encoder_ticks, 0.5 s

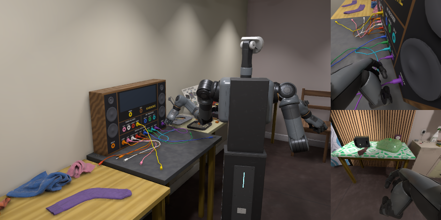R joints -26 13 9 137 -24 -104 124, 308 -498 136, 48 -24 -84, -61 -78 -13, 10, tips 17 28 107, 26 65 109, 6 44 75, -13 40 67. L joints 36 2 41 70 -45 -95 147, 537 543 72, 46 35 -81, 89 -24 40, 10, tips 17 -28 107, 26 -64 109, 6 -43 75, -13 -40 67. Torso joints 703. Base. Camera -1494 158 702, 95 19 -25, 19 -98 -1
1753,2201,2153,3601,1780,868,3463,10,17,28,107,26,65,109,6,44,75,-13,40,67,2458,2073,2513,2846,1539,963,3716,10,17,-28,107,26,-64,109,6,-43,75,-13,-40,67,703,0,0,2048

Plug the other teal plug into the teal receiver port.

1756,2201,2151,3600,1779,866,3463,10,18,27,108,26,65,109,6,44,75,-13,40,68,2381,2051,2444,2935,1528,991,3512,10,17,-27,108,26,-64,109,6,-44,74,-13,-41,66,703,0,0,2048
